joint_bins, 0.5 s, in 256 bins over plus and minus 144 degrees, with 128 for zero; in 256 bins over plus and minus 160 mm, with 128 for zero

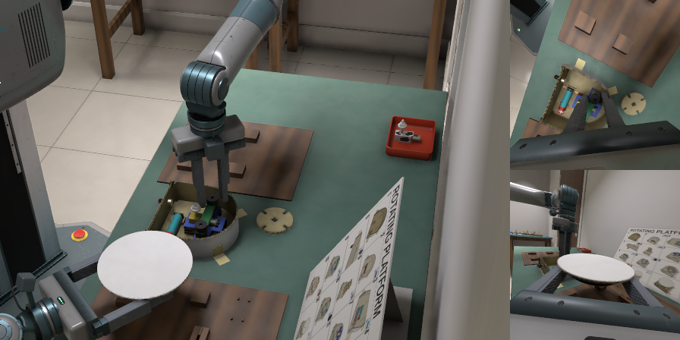R joints 56 59 -75 90 -1 43 -112, 657 -204 97, 31 95 0, 95 -31 0, 114. L joints 96 21 -100 100 -86 81 46, 589 47 54, 0 0 -100, 52 85 0, 34. Torso joints 617. Base. Camera 1410 -852 1093, -48 61 -63, 79 61 -2

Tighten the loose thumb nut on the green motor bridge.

128 128 128 128 128 128 128 222 129 128 127 128 129 127 182 67 127 128 128 128
